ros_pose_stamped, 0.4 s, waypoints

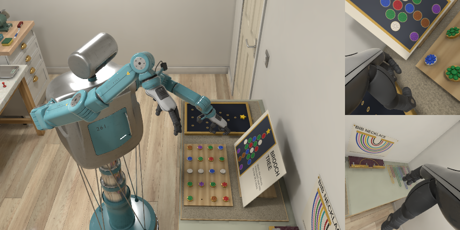R 505 56 621, 0 0 -100, 100 0 0, 96, tips 15 -12 123, 21 106 124, 4 106 125. L 266 581 55, 0 1 -100, -80 -60 0, 23, tips 16 -20 106, 17 -74 108, 6 -43 74. Base. Camera 1201 -436 1386, -61 45 -65, 61 79 -3
right_pose: {position: {x: 0.5049, y: 0.0556, z: 0.6207}, orientation: {x: -0.708, y: -0.707, z: 0.002, w: 0.001}}
right_gripper: {position: 0.0960}
right_thumb: {thumb_x: 0.0150, thumb_y: -0.0120, thumb_z: 0.1231}
right_index: {index_x: 0.0212, index_y: 0.1056, index_z: 0.1243}
right_middle: {middle_x: 0.0040, middle_y: 0.1063, middle_z: 0.1253}
left_pose: {position: {x: 0.2664, y: 0.5807, z: 0.0549}, orientation: {x: -0.896, y: 0.445, z: 0.000, w: 0.003}}
left_gripper: {position: 0.0231}
left_thumb: {thumb_x: 0.0165, thumb_y: -0.0204, thumb_z: 0.1065}
left_index: {index_x: 0.0166, index_y: -0.0735, index_z: 0.1078}
left_middle: {middle_x: 0.0062, middle_y: -0.0434, middle_z: 0.0742}
base: {forward: 0.0000, left: 0.0000, turn_left: 0.000}

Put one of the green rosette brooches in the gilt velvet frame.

right_pose: {position: {x: 0.5050, y: 0.0558, z: 0.6207}, orientation: {x: -0.708, y: -0.707, z: 0.002, w: 0.001}}
left_pose: {position: {x: 0.3692, y: 0.4910, z: 0.0486}, orientation: {x: -0.819, y: 0.574, z: 0.000, w: 0.000}}
left_gripper: {position: 0.0234}
left_thumb: {thumb_x: 0.0166, thumb_y: -0.0199, thumb_z: 0.1069}
left_index: {index_x: 0.0166, index_y: -0.0738, index_z: 0.1082}
left_middle: {middle_x: 0.0063, middle_y: -0.0435, middle_z: 0.0736}
